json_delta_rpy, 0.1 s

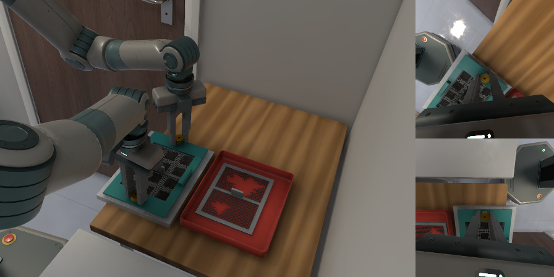R 476 135 800, 0 0 -100, -96 26 0, 25. L 504 358 800, 0 0 -100, 76 64 0, 25. Base. Camera 761 -406 1515, -17 73 -66, 96 27 6

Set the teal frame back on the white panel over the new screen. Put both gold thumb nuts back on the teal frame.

{"right": {"rotation": {"roll": 0.0, "pitch": 0.0, "yaw": -5.0}, "grip": 0.12}, "left": {"position": {"x": 1.0, "y": 0.0, "z": 0.0}, "rotation": {"roll": 0.0, "pitch": 0.0, "yaw": -4.5}, "grip": 0.12}}
